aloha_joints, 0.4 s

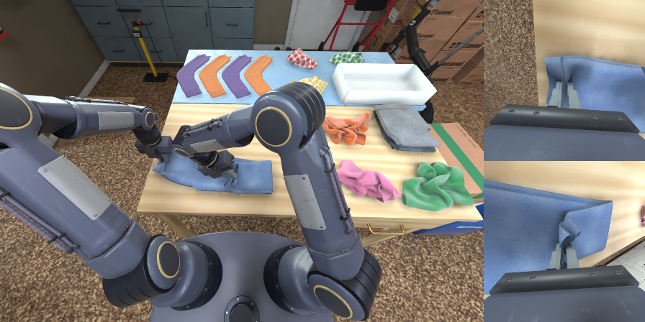R joints -46 60 5 87 -34 80 71, 364 49 833, -1 -50 -86, -1 -86 50, 8. L joints 18 27 6 106 -31 47 9, 434 312 820, 1 -1 -100, 0 -100 1, 9. Torso joints 438. Base. Camera 42 4 1438, 54 2 -84, 3 -100 0
[0.307, 0.467, 0.104, 1.853, -0.539, 0.812, 0.158, 0.08, -0.804, 1.042, 0.083, 1.511, -0.594, 1.389, 1.242, 0.07, 0.438, 0.000, 0.000, 0.000]

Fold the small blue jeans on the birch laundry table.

[0.307, 0.474, 0.101, 1.855, -0.542, 0.807, 0.160, 0.04, -0.775, 0.997, 0.098, 1.553, -0.587, 1.327, 1.231, 0.43, 0.437, 0.000, 0.000, 0.000]
